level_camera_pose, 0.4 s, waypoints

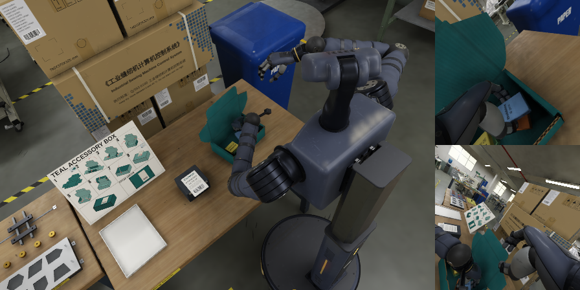R 84 874 996, -50 86 -6, -87 -50 3, 27, tips 15 26 124, 24 68 125, 6 68 125, -10 40 66, -22 39 60. L -36 1214 995, 0 100 1, 53 1 -85, 43, tips 15 -17 124, 24 -75 125, 6 -76 125, -10 -43 56, -22 -42 50. Base. Camera 2047, -11 79 60, 99 14 0
R521719499450586494413450503027t500500500i500500500m500500500r500500500l500500500 L491803499500600501553501415043t500500500i500500500m500500500r500500500l500500500 B500500500

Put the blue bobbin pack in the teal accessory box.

R518727509447582478416453528030t500499500i500501500m500501500 L491796499499600501553501415051t500505500i500496500m500495500
